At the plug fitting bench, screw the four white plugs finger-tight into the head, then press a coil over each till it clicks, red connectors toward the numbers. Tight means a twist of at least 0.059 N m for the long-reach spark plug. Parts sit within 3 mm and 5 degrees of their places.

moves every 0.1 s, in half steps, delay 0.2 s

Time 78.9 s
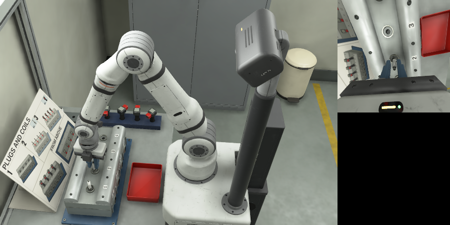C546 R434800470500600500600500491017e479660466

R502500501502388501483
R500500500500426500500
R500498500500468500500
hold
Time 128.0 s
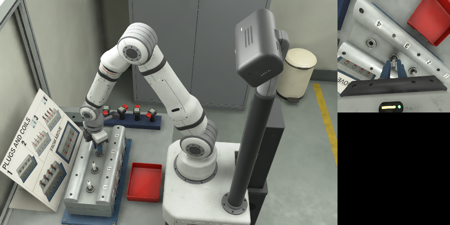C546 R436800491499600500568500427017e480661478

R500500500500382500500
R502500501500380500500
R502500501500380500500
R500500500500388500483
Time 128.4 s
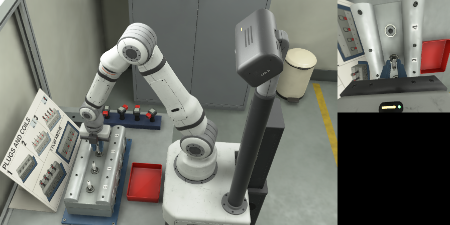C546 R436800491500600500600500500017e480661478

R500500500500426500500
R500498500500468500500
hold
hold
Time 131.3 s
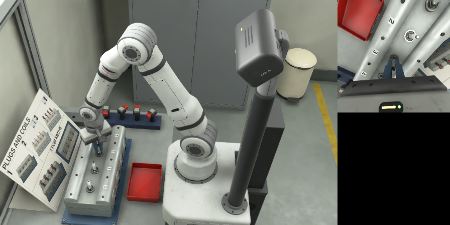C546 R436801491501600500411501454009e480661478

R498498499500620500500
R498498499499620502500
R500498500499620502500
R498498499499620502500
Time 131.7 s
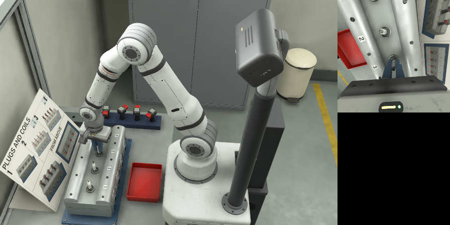C546 R436801491501600500406501535009e480661478

R498498499499620502500
R498498499500620500500
R498498499500612500514
R498498499501572503508
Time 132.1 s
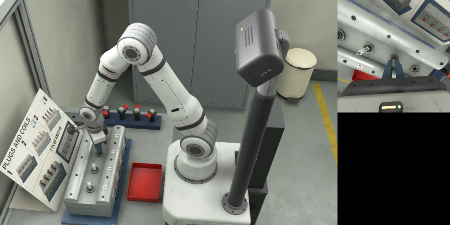C546 R436801491501600500464500593009e480661478

R498498499501520503500
R500498500500458500500
R502500501500410500500
R502500501500386500500
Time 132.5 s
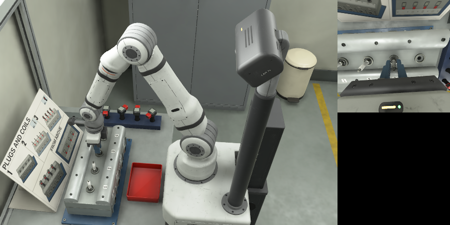C546 R436800491500600500501500600017e480661477

R501500498500380500500
R501498498501380498500
R500500500500380500500
R500500500500382500500
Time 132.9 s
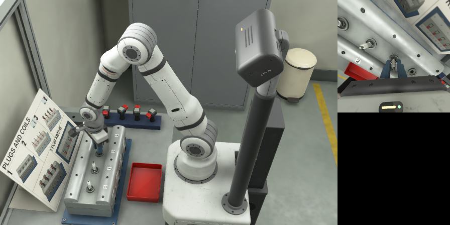C546 R436800491500600500430500572017e480661478

R502500501500382500500
R500500500500380500500
R500500500500380500500
R500500500500382500500
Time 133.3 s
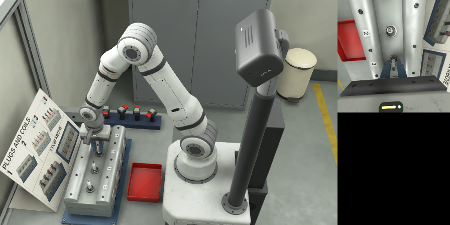C546 R436800491500600500401500487017e480661478

R500498500503382499500
R500498500503380499500
R500500500500380500500
R500500500500380500500
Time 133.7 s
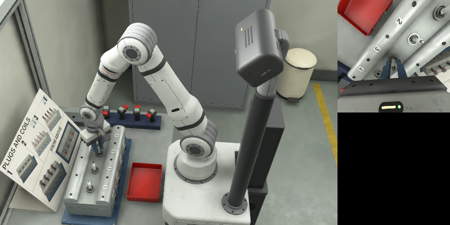C546 R436800491500600500435500424017e480661478

R500500500500382500500
R500500500500380500500
R502500501501380498500
R502500501502380501500
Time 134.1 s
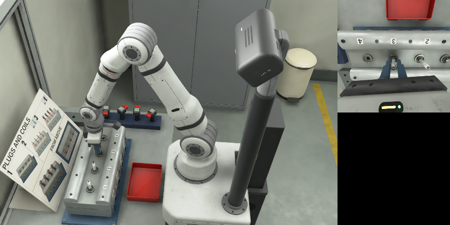C546 R436800490500600500512500401017e480661477

R500498500502382501500
R500498500500382500500
R500500500501380498500
R500500500500380500500
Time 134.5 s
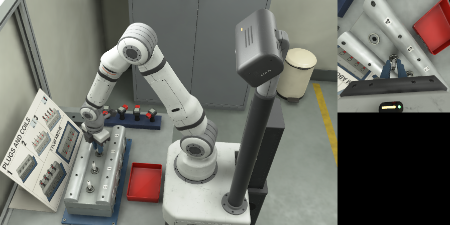C546 R436800491500600500581500442017e480661478

R500500500500380500500
R500500500500382500500
R500500500502388501483
R500500500502426501500
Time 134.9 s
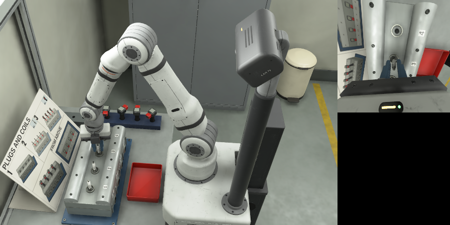C546 R436800491500600500598500522017e480661478

R500498500500468500500
hold
hold
hold
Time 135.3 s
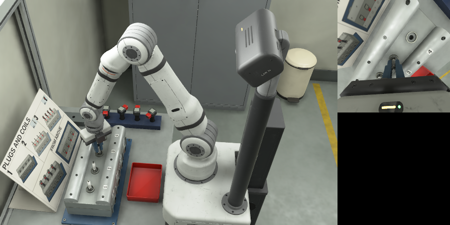C546 R436800491500600500579500561009e480661478

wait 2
R500498500500546500500
R500500500500592500500
R500500500499618502500
R498500499499620502500
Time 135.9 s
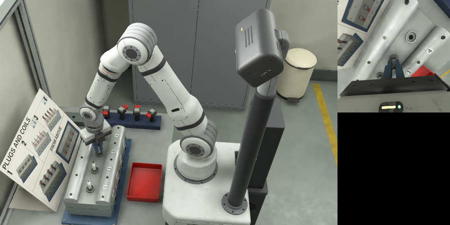C546 R436800491500600500585500553009e480661478

R498500499500620500500
R498500499500620500500
R498500499499620502500
R498500499499620502500
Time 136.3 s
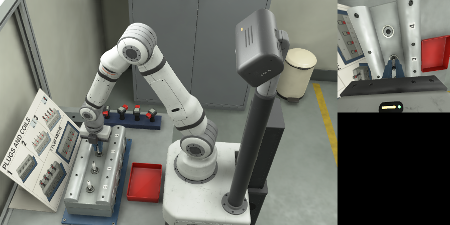C546 R436801491500600500596500473009e480661478

R498500499499618502500
R498500499499618502500
R500500500499620502500
R500500500499620502500
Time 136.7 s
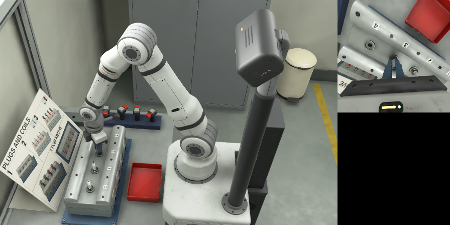C546 R436801491500600500545500411009e480661478

R500500500500620500500
R500500500500620500500
R500500500500620500500
R500500500499620502500
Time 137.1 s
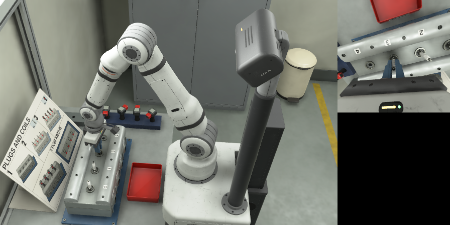C546 R436801491500600500464500407009e480661478

R500500500499620502500
R498500499500620500500
R498500499500620500500
R500500500499620502500
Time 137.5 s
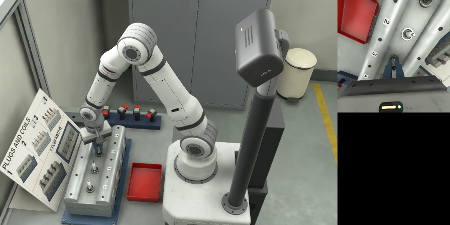C546 R436801491500600500407500464009e480661478

R498500499499620502500
R498500499499618502500
R498500499499618502500
R498500499499620502500
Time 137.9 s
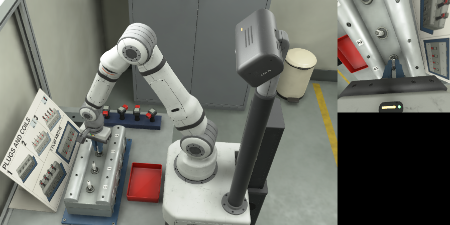C546 R436801491501600500411500545009e480661478

R498500499499620502500
R498500499499612502514
R498500499499572502508
R498500499500522500500
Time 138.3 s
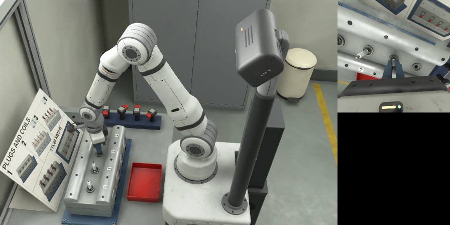C546 R436801491501600500473500596009e480661478

R500500500500458500500
R500500500502410501500
R502498501500386500500
R500498500500382500500
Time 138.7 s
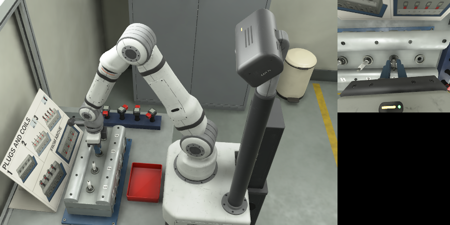C546 R436801491501600500493500600017e480661478

R500500500500380500500
R500500500500380500500
R500500500500380500500
R500500500500382500500
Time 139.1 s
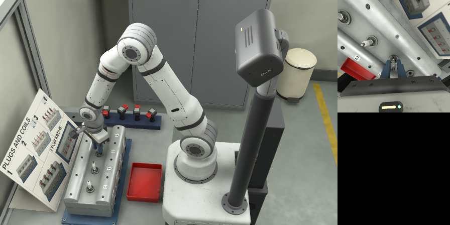C546 R436801491500600500423500564017e480661478

R500500500500382500500
R500500500500380500500
R500500500500380500500
R502500501501380498500
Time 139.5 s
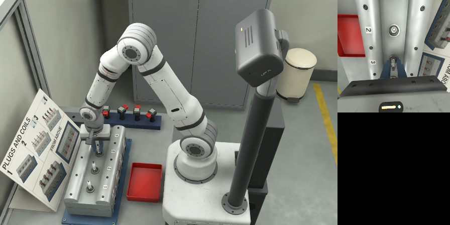C546 R436801491500600500401500487017e480661478

R502500501503382499500
R500498500500382500500
R501498498500380500500
R500500500500380500500
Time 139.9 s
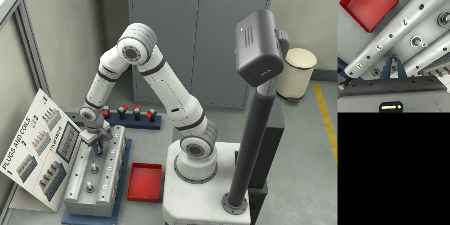C546 R436801491500600500443500418017e480661478

R500500500500380500500
R500500500500382500500
R500500500502380501500
R500500500502380501500
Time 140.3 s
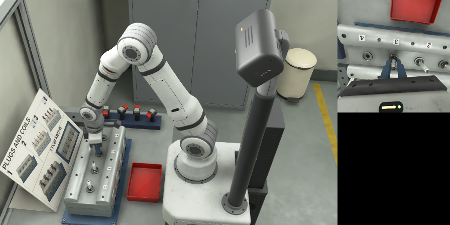C546 R436801491500600500523500403017e480661478

R500500500501380498500
R500500500501382498500
R500500500500382500500
R500498500500380500500
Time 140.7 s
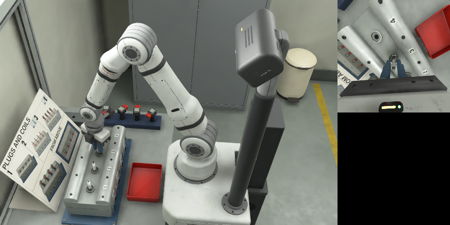C546 R436801491500600500587500451017e480661478

R500498500500380500500
R500500500502388501483
R500500500500426500500
R500500500500468500500
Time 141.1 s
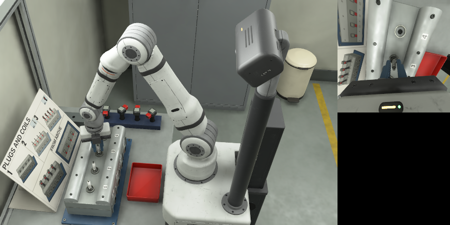C546 R436801491501600500595500532017e480661478

hold
hold
hold
hold
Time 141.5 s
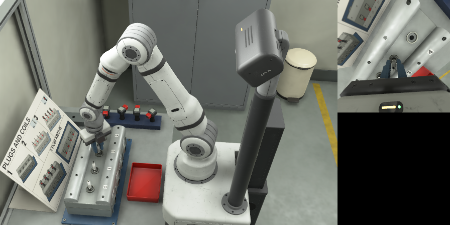C546 R436801491500600500579500561016e480661478

hold
hold
R500498500499546502500
R500498500499592502500
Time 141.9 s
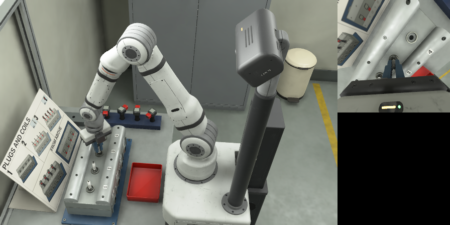C546 R436801491500600500579500561009e480661478

R498498499500618500500
R498498499500620500500
R498498499499620502500
R498498499499620502500
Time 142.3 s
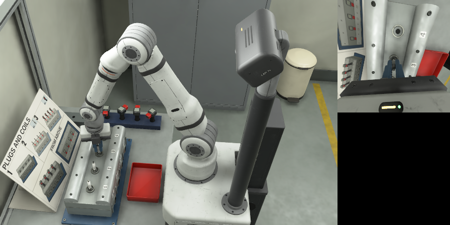C546 R436801491500600500600500505009e480661478

R498498499499620502500
R498498499499620502500
R498498499499620502500
R498498499499620502500
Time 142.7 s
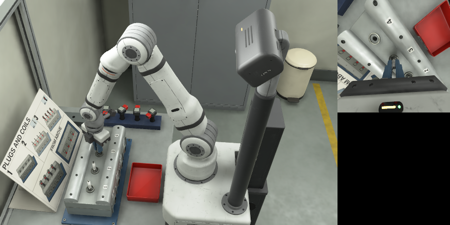C546 R436801491500600500570500429009e480661478

R498496499499620502500
R498496499499618502500
R498494499499618502500
R498492499499620502500
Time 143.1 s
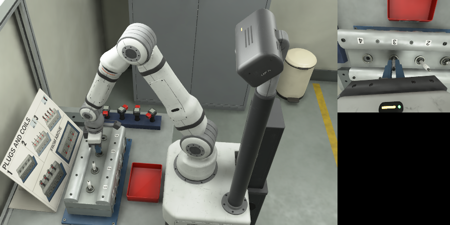C546 R436801491500600500494500400009e480661478

R498492499499620502500
R498490499499620502500
R498488499501620503500
R498488499502620501500
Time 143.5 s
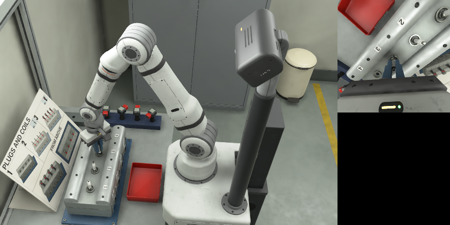C546 R436801491500600500423500437009e480661478

R500488500499620502500
R500486500499620502500
R500486500500620500500
R500486500500620500500
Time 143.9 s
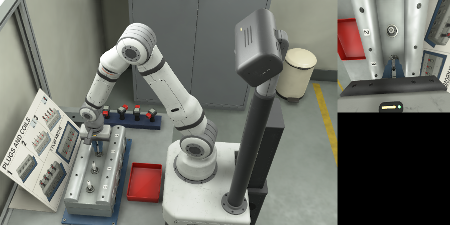C546 R436801491500600500401500515009e480661478

R500486500502620501500
R500488500502620501500
R500490500499620502500
R500490500499614502500
